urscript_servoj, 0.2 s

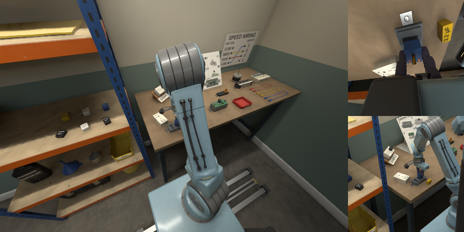R joints -15 23 -32 122 6 47 49, 460 -74 59, 0 0 -100, -100 1 0, 29. Torso joints 465. Camera 14 151 595, 64 -29 -71, -42 -91 0
servoj([-0.2611, 0.4045, -0.5503, 2.1212, 0.1134, 0.8159, 0.8600])
rq_move(154)
set_torso([0.465])

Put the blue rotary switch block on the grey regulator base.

servoj([-0.2562, 0.4109, -0.5446, 2.1231, 0.1223, 0.8064, 0.8549])
rq_move(191)
